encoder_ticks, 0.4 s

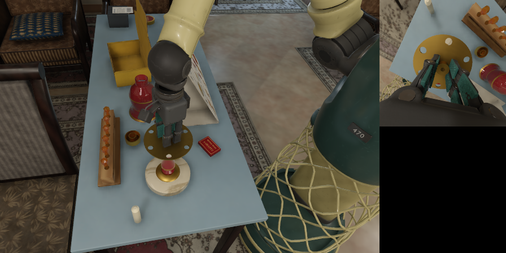R joints 152 23 10 118 -38 -43 31, 642 -272 222, 0 0 -100, -4 -100 0, 25. Torso joints 583. Base. Camera 850 91 747, -40 -52 -76, -84 53 7
3783,2306,2161,3391,1617,1563,2398,25,583,0,0,2048

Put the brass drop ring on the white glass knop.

3773,2307,2160,3393,1609,1573,2387,0,583,0,0,2048
